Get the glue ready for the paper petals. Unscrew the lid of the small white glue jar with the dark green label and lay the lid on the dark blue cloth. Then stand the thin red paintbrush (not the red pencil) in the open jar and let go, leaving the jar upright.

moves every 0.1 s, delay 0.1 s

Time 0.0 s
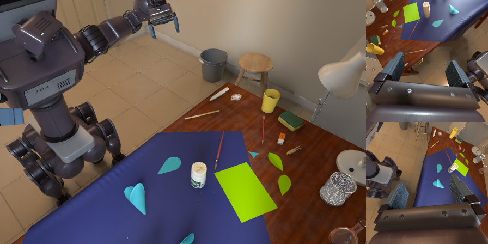C546 R392608362558553562581458460094e324657314 L480623500521563425404526495094e428648586

hold
L504505494
L511513486
L520522472498498501500
L526528458495494502500
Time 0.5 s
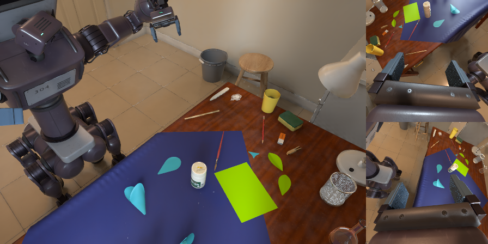C546 R392608362558553562581458460094e324657314 L483626496521562425404526495094e430648586

L528530448492491502500
L526528443490490503500
L523526441489490503500
L520526440489490503500
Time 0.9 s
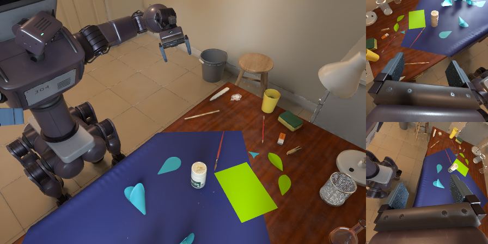C546 R392608363558553562581458460094e324657314 L494638475527555421404521481094e440646582

L516526440489491503500
L513526441490492503500
L511525446491494502500e542488471
L509522454492496502500e536494472
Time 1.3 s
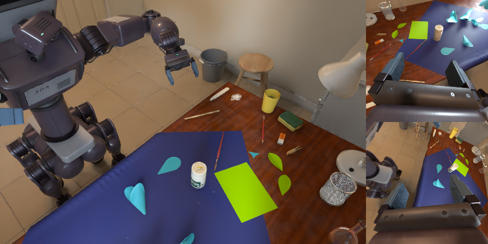C546 R392608362558553562581458460094e324657314 L501648451535545418406513467094e458641573

L506519461493497501500e530505472
L506520463494498501500
L507520462494499502500
L506521463495500502500
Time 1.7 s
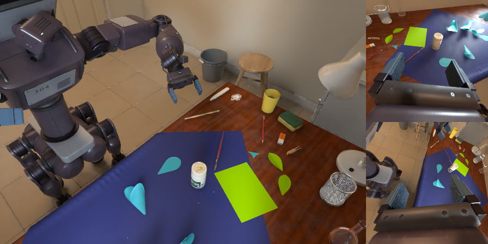C546 R392608362558553562581458459094e324657314 L504657435537538415407508463094e472642562

L506523460495501502500
L506527455495503502500
L506531450496505502500
L507534447497508502500
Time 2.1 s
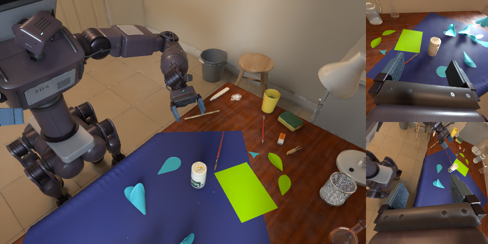C546 R392608363558553562581459460094e324657314 L506667418534532412406503465094e480656547

L508535445498510502500
L509535447499512501500e521504452
L508533452500511501500e521494456
L507525467500507501500e514496467
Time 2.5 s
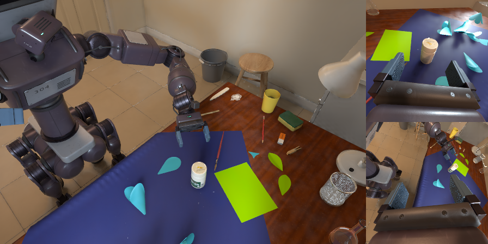C546 R392608362558553562581459460094e324657314 L510681396520531407402501479094e487666528

L504516480e505503480
L502509492e501504491
Le500502497
hold
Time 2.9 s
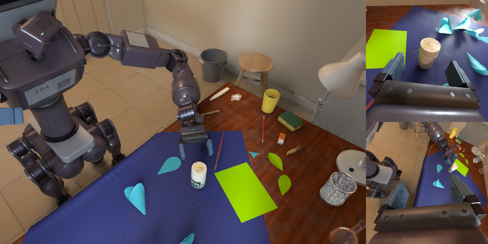C546 R392608362558553562581458460094e324657314 L511687389516531406401500483094e491665518

L500499500
hold
hold
L499503495498500500500
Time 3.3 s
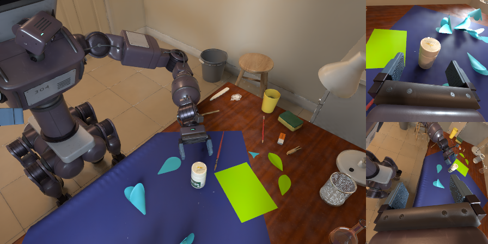C546 R392608362558553562581458460094e324657314 L511687389516531406401500483094e491666518

L499508488496500499500
L499515481493500498500
L501520476489500498500
L501520474488500498500
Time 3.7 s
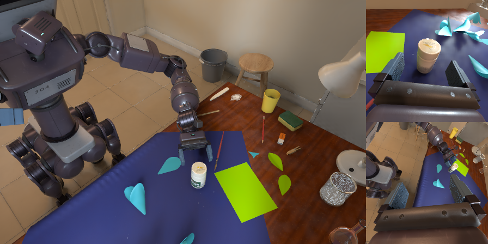C546 R392608362558553562582459460094e324658314 L511691383516524404401500483094e489672514

L503517474491499499486
L503510478495499499500
L503505485
L502502492
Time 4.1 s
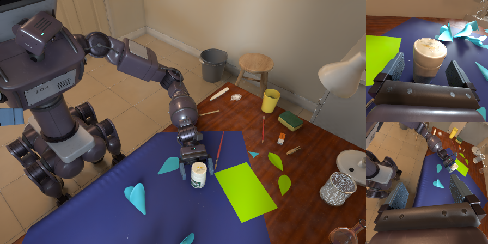C546 R392608362558553562581458460094e324657314 L512696373517512402402500483094e485682504

hold
hold
L500500501500500500464
hold
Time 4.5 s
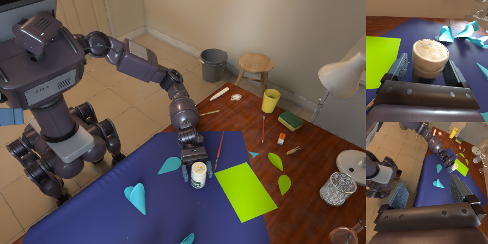C546 R392608362558553562581459460094e324658314 L512697372517512402402500483073e485683502

hold
hold
hold
hold
R510499498501506505480 L500495500
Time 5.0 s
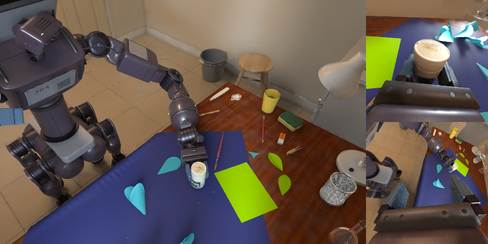C546 R392608362558553562581459460094e324658314 L512697372517512402402500483052e485683502

R521499497503513512500 L499488500
R533504499506521518500 L493477501500501500500
R539511502508527521500 L484472501499502500500
R543517504509531523500 L473477498499503500500e498502503
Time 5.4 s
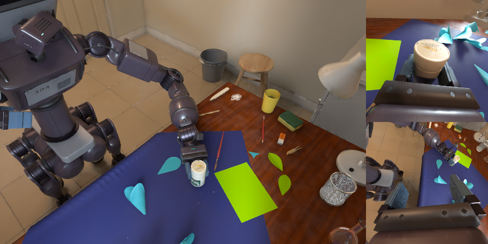C546 R400608362559559555579472445094e324649312 L511692372517513402401500483052e485682503

R543521506509532522500e524473496 L465487495500504500500e495508499
R542523508510533521500 L463494492500505500500
R540525509511533519500 L467497492500505501500
R540524510511534518500 L477496493
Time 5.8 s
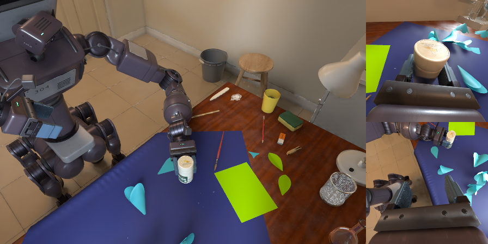C546 R417616364559571538551503414074e333638310 L499686371512512401401500488052e483685503

R539524510512534517500 L487497496500502500500
R539524510512535516500 L494498498
R538524509512535516500
R538523509511536515500
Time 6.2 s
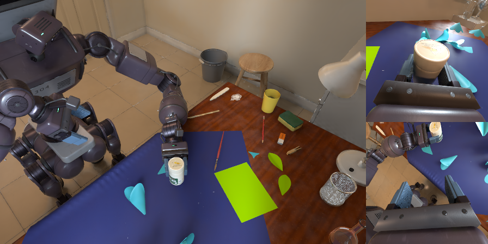C546 R433626368555581523503525403074e349634312 L492684369509512401400500491052e482687501

R537521508511536514500 L501499500
R537520507511536513500
R537519506511536513500
R537518506510536512500
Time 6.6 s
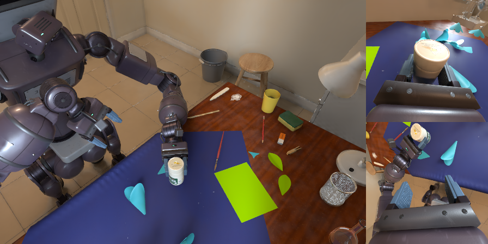C546 R448634371546588512451536420074e367633318 L492684369509512401400500491052e482687501

R537517505510536512500
R537515503509537512500
R538515501509537512500
R538513500507537512500
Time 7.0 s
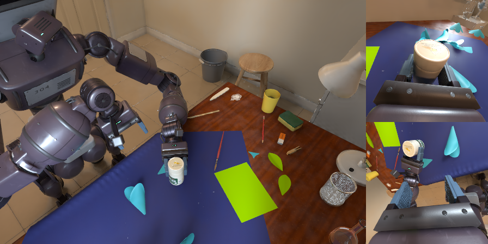C546 R464641373533594504414532461074e383633327 L492684369509512401400500491052e482687501

R538512499507537512500e534489528
R539511498506537512500e533481530
R538510496504537512500
R535510495502536512500
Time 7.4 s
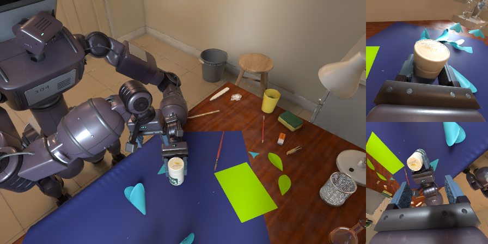C546 R479647373517599501402517513074e397629339 L492684369509512401400500491052e482687501

R530511495502532511500
R522511495501522508500
R513511497500512504500
R505507498
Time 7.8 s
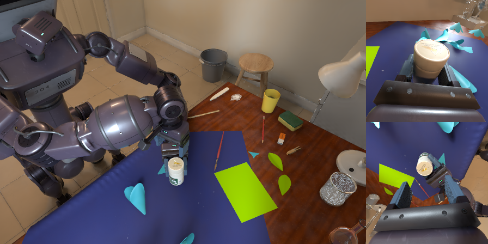C546 R492651371501600500416501554074e409625354 L492684369509512401400500491052e482687501

R502502499500501500500
R500500499
hold
R500502500
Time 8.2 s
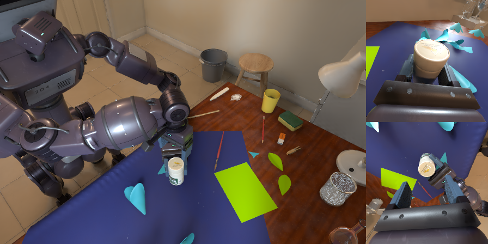C546 R493653371500600500418500557074e410625356 L492684369508512401400500491052e482687501

R501511500
R502522501
R501536501
R501544501
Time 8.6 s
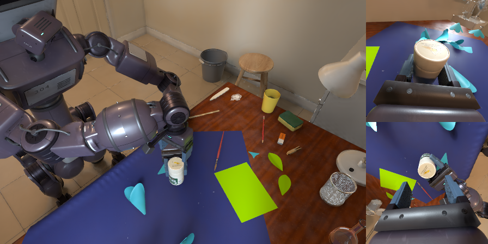C546 R494657371500600500418500557074e410627356 L492684369508512401400500491052e482687501

R500540501
R500530501
R500518500500500499500
R500511501
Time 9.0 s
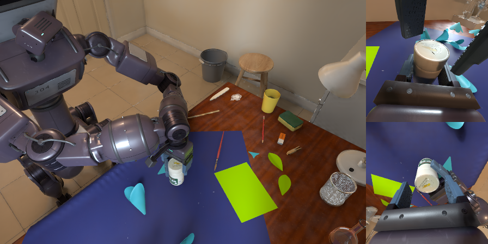C546 R494673371500600500418500557074e409635356 L492684369508512401400500491052e482687501

R500505500
hold
hold
R500500500500500500470
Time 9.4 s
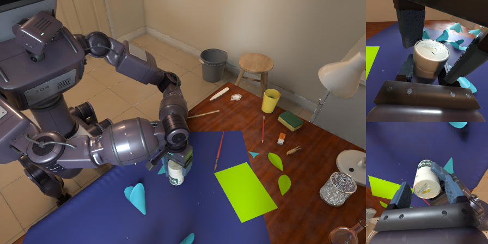C546 R494676371500600500418500557074e409637356 L492684369508512401400500491052e482687501

hold
hold
hold
hold
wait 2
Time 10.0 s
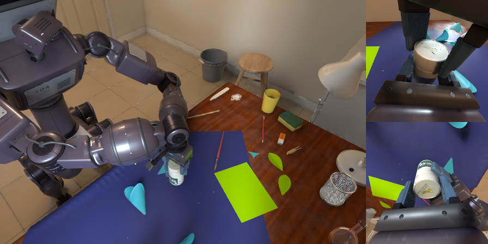C546 R494676371500600500418500557054e409637356 L492684369508512401400500491052e482687501

hold
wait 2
R500499500500489500500
R500499500500477500500
R499500500500459501500
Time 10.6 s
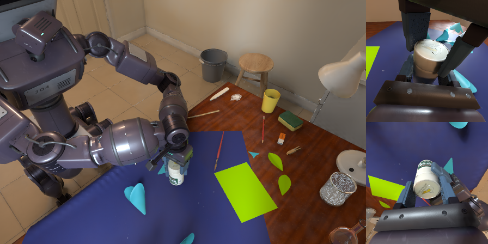C546 R494676371501600500416501555053e409637356 L492684369510512401400500490052e481688501

R499500500500445501500
R499499500500438500500
R500499500501438500500
R500499500501441500500
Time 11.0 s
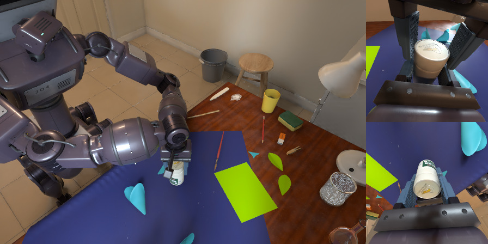C546 R494676371500600500400500491053e409636355 L492684369509512401400499491052e481687501

R500500500500442500500
R500499500500443500500
R500499500500443501500
R500499500500443501500
